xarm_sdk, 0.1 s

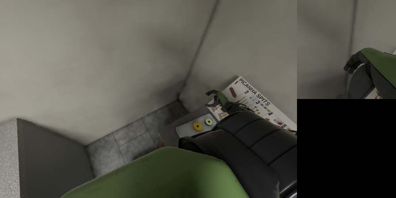R 340 -545 157, 47 30 -83, 77 -60 22, 61, tips 15 8 124, 24 84 126, 6 85 125, -10 40 66. Base. Camera 111 -27 893, 46 -20 -87, -40 -92 0
arm.set_servo_cartesian([340.1, -545.4, 157.4, 165.3, -30.7, 59.7])
arm.set_gripper_position(543)
arm.move_thumb(15.3, 8.4, 124.0)
arm.move_index(23.7, 84.5, 125.6)
arm.move_middle(6.4, 84.9, 125.3)
arm.move_ring(-10.0, 40.3, 65.8)
base.move(0.0, 0.0, 0.0)

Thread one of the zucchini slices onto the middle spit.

arm.set_servo_cartesian([286.7, -554.6, 117.8, 171.7, -30.1, 50.0])
arm.set_gripper_position(540)
arm.move_thumb(15.3, 8.3, 124.5)
arm.move_index(23.7, 84.7, 125.6)
arm.move_middle(6.3, 85.2, 125.3)
arm.move_ring(-10.0, 40.2, 65.7)
